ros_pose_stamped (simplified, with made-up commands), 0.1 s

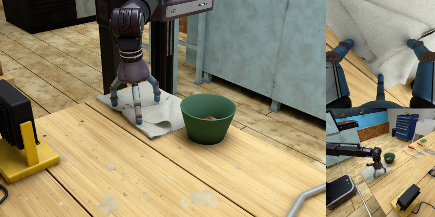R 612 -643 872, 0 8 -100, 90 43 4, 126, tips 0 -71 147, 61 35 147, -61 35 147. Camera 1331 -1199 1369, -64 59 -49, 67 74 1
pose: {position: {x: 0.6116, y: -0.6428, z: 0.8716}, orientation: {x: -0.531, y: -0.846, z: -0.036, w: 0.021}}
gripper: {position: 0.1259}
thumb: {thumb_x: 0.0000, thumb_y: -0.0713, thumb_z: 0.1469}
index: {index_x: 0.0613, index_y: 0.0354, index_z: 0.1472}
middle: {middle_x: -0.0612, middle_y: 0.0354, middle_z: 0.1469}

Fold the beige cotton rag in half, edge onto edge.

pose: {position: {x: 0.6116, y: -0.6428, z: 0.8665}, orientation: {x: -0.531, y: -0.846, z: -0.036, w: 0.021}}
gripper: {position: 0.1263}
thumb: {thumb_x: 0.0000, thumb_y: -0.0704, thumb_z: 0.1469}
index: {index_x: 0.0616, index_y: 0.0356, index_z: 0.1471}
middle: {middle_x: -0.0615, middle_y: 0.0356, middle_z: 0.1468}
